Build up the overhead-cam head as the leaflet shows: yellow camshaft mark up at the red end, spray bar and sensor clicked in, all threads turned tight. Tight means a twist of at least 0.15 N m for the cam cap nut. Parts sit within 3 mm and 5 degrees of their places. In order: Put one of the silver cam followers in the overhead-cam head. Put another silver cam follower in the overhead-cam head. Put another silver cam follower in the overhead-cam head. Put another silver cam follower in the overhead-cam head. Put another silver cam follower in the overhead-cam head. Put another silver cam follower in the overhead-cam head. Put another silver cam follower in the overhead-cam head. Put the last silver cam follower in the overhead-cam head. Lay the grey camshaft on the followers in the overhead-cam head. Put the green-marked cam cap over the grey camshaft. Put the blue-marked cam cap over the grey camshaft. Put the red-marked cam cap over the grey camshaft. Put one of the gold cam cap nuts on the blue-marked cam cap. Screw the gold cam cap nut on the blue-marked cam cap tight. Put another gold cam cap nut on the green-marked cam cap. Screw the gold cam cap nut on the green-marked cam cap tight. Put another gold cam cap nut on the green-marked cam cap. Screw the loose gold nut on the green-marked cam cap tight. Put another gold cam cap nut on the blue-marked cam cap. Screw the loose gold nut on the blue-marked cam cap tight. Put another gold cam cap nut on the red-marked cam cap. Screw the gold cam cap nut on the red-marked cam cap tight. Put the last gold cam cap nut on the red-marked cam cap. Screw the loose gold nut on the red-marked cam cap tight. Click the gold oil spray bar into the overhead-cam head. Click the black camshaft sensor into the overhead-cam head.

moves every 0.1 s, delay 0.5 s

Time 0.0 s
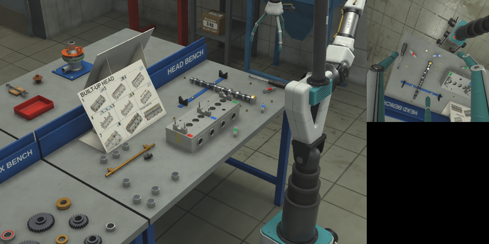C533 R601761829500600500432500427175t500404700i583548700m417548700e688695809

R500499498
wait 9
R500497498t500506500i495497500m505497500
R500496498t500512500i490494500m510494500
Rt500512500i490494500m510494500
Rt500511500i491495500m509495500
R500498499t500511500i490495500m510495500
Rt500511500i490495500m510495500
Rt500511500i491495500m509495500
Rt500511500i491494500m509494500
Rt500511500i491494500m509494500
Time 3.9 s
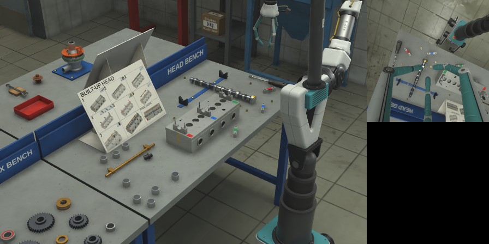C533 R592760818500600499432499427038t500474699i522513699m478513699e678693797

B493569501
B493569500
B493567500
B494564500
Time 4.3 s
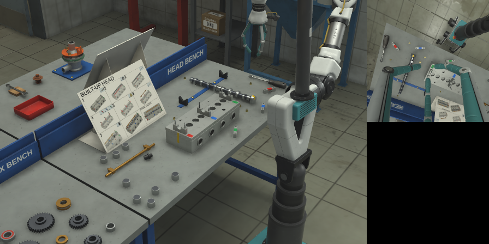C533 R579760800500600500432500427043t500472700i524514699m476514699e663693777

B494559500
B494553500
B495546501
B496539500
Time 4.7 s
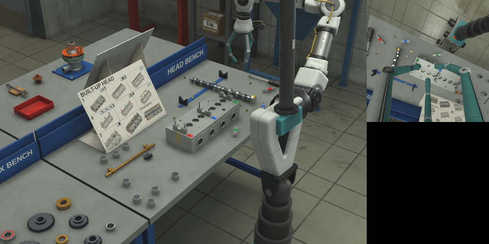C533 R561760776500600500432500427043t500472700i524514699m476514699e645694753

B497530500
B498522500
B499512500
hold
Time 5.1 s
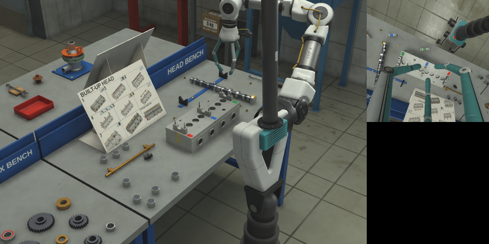C533 R542760752500600500432500427043t500472700i524514699m476514699e630694733

hold
hold
hold
hold
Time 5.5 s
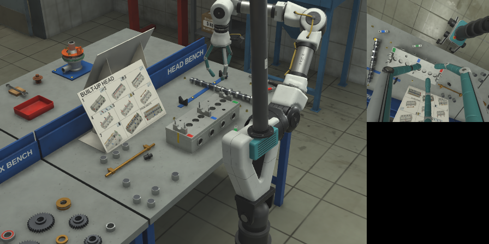C533 R535760742500600500432500427043t500472700i524514699m476514699e622695722

hold
hold
hold
hold
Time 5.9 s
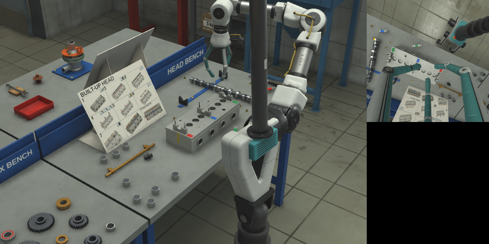C533 R534760741500600500432499427043t500472700i524514699m476514699e622695721

hold
R500499498
R500499497499499501500
R500500494497498502500e506504501
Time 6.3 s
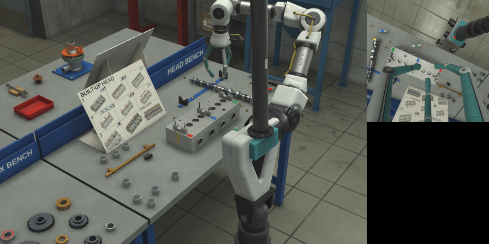C533 R534760741500600500432500427043t500472700i524514699m476514699e621694721

R501501490495496504500e510506500
R501502485492494506500e514507500
R500502481489492509500e518510500
R499501477487490513500e522513499
R497500472485488516500e526516499
R495497468483486520500e530520499
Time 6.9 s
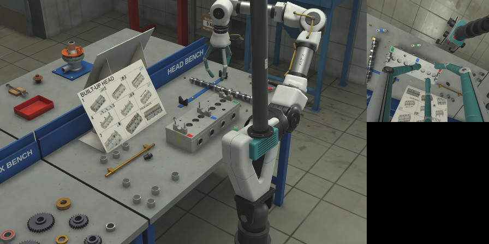C533 R534760740499600499432498426043t500472700i524514699m476514699e621695721

R492493465481485524500e532523499
R490488464479485529500e534527500
R487482465478486534500e536532500
R485475467478488538500e537536501
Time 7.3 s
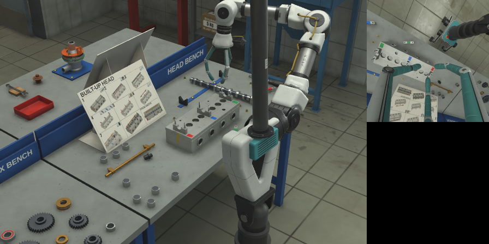C533 R534761736493599490438487423043t500472700i524514699m476514699e626696720

R483467472478490542500e536541502
R482460479478493545500e534545503
R482453489478497548500e531550505
R483449501478502548500e527554508
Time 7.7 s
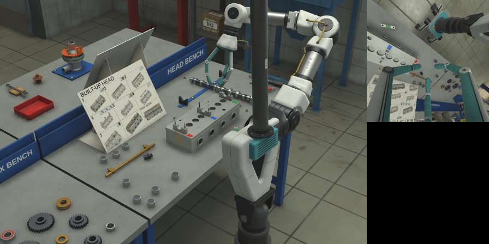C533 R530759723472589465460456420043t500472700i524514699m476514699e636702719

R485447515477507547500e523558511
R487449528475511545500e517562514
R487455541474514541500e511562516
R486466551472517536500e502560518
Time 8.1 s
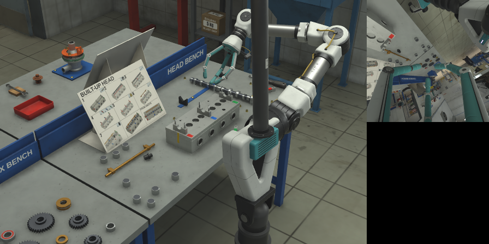C533 R523747712444558441496427432043t500472700i524514699m476514699e647713719

R482479558470518531500e496559520
R477494559469518524500e490556521
R469510556469517517500e482552524
R460526548470515510500
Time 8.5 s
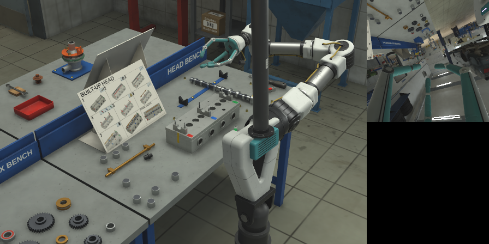C533 R517727714424506435535420452043t500472700i524514699m476514699e654730722

R450540535471512503500e471543524
R442552520472508497500e466536524
R435561502475504491500e464531523
R431566483478500487500e460524523
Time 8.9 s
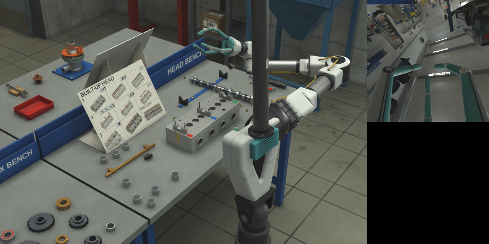C533 R512715733420459456557424469043t500472700i524514699m476514699e653750729

R430569466482496483500e459519522
R433569453485493480500e458513520
R439568444488490478500e460507518
R448565438491488477500e462500516
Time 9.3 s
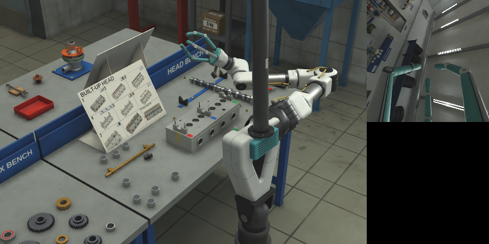C533 R497725749420443483560421487043t500472700i524514699m476514699e644766737

R457561436494487478500e464494515
R466556437496486478500e467490513
R475551442498486479500e471487511
R483545448499487481500
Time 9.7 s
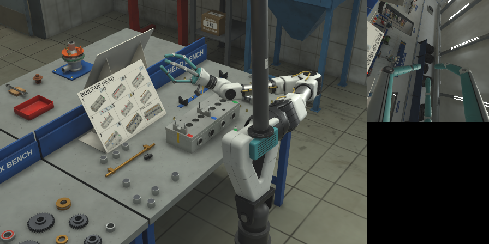C533 R474748742412453493546412507043t500472700i524514699m476514699e630774745

R489539454500488483500
R494533460500490485500
R497527466500491487500
R499522472500492489500
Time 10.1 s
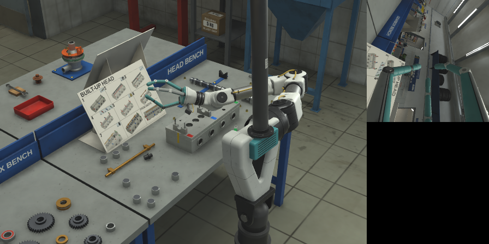C533 R459770722405474484523405520043t500472700i524514699m476514699e616773750

R500517478500493491500
R501513483500495493500
R501508487
R500504491501498497500
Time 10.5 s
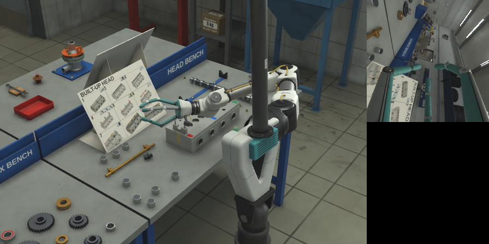C533 R454786706405492471501402522043t500472700i524514699m476514699e608768753

R500501495
hold
hold
hold
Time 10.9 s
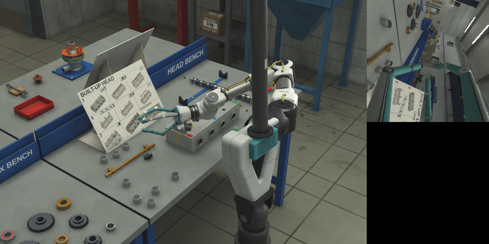C533 R454793698407502464489403522043t500472700i524514699m476514699e604764754

hold
R498498494500498500500
R495496488502495500500
R491494478504491500500
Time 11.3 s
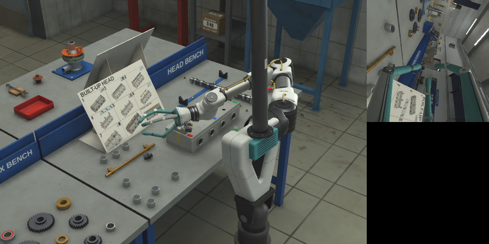C533 R454795696407505462486403521043t500472700i524514699m476514699e602762754

R487493468506487499500
R485492458508483498500
R484492450510479498500
R484493443513475497500
R485495438516472496500
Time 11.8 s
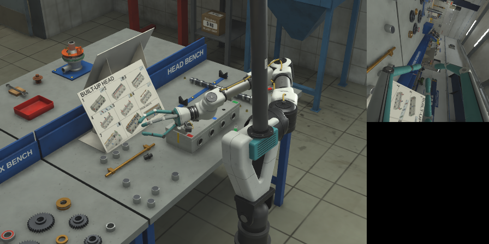C533 R454794695408505461486403520043t500472700i524514699m476514699e602762754

R487497435519470494500e441483496
R490499435522470493500e436477491
R494502437525469492500e431472485
R497506441528470491500e431470480
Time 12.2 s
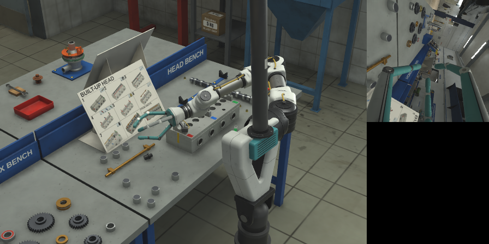C533 R450793683416510446482402510043t500472700i524514699m476514699e592760755

R499508448531471490500e430469474
R500509455533473490500e432469469
R501508463535475490500e434467463
R501508471536478491500e437466457
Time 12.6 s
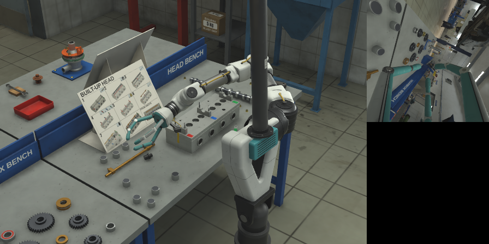C533 R448793662438526426478404484043t500472700i524514699m476514699e573755754

R500505478537481491500e442464455
R499502483537484492500e446467450
R498498488535487494500e453470450
R498494491533489495500e458474450
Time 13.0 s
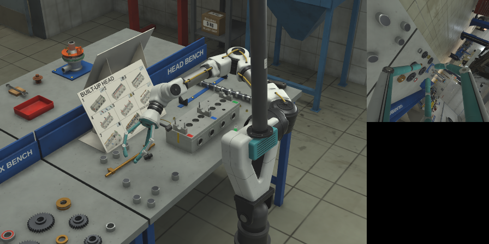C533 R449797644468556424481417448043t500472700i524514699m476514699e550745746

R498493494531491496500e465478453
R497490496528493497500e471482457
R498489496524495498500e476483460
R498490496520496499500e482488468
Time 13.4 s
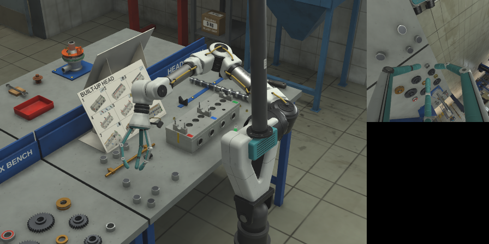C533 R451802638490584447490446416043t500472700i524514699m476514699e531733731

R498492497515497499500e487491475
R499494498510498500500e491496484
R500496498506499500500
hold
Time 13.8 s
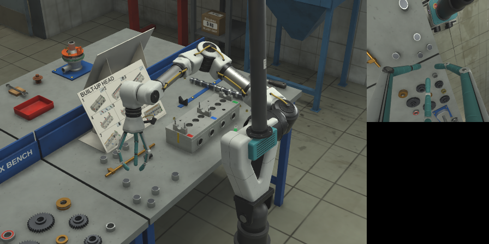C533 R451801638499598479499479402043t500472700i524514699m476514699e519726715

hold
hold
R500505498500502500500
R500513499500505500500
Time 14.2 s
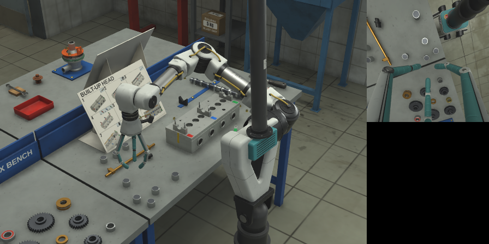C533 R450799638500600496502496400043t500472700i524514699m476514699e514722706

R500524499500509500500
R500534499500513500500
R500542498500516500500e494514501
R500548498500519500500e494515501
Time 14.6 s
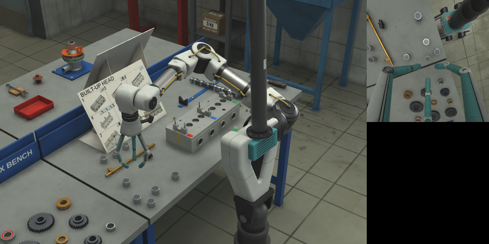C533 R450798638500600500503500400043t500472700i524514699m476514699e513721705

R500548498500520500500e492515498
R501545499500519500500
R500539499500516500500
R500534499500513500500
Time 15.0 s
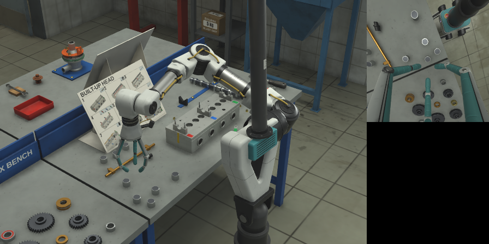C533 R450804638500600500495500400043t500472700i524514699m476514699e512724706

R500527498500509500500
R501522499500506500500
hold
R501507499
